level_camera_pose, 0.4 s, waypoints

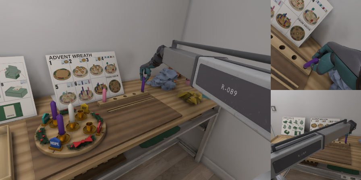R 92 366 937, 0 100 1, -67 -1 74, 14, tips 15 33 122, 23 62 123, 7 62 123, -8 28 67, -17 30 58. Base. Camera 493, 4 43 90, 100 -10 0
R523592484500600501433499574014t500500500i500500500m500500500r500500500l500500500 B500500500

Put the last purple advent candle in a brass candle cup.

R513587467500600501430499572000t501511496i499496499m499493497r500500495l500501500
